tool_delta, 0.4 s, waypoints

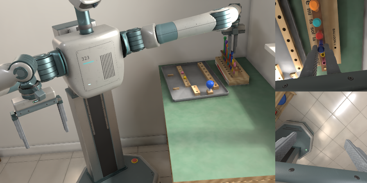R -382 545 751, 0 100 0, -85 0 -53, 128. L 522 657 1614, 0 100 0, 100 0 -1, 18. Base. Camera 833, -6 48 88, 99 12 0

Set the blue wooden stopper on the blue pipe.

R500500500 L500500518500500500482 B500500500
